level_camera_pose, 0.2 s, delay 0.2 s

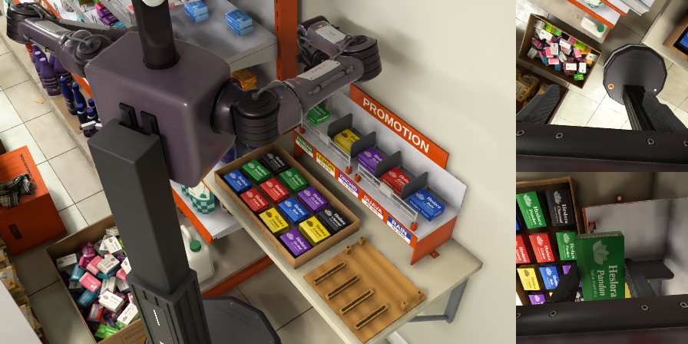R 115 1176 1397, -1 100 0, 83 1 56, 55. L -386 1182 1376, 0 100 0, 86 0 -52, 110. Base. Camera 2240, -4 72 70, 100 5 0
R529794599499600500583501556055 L403796594500600500586500448110 B500500500

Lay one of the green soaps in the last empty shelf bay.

R541795610500600500583500556052 L403795594500600500586500448110
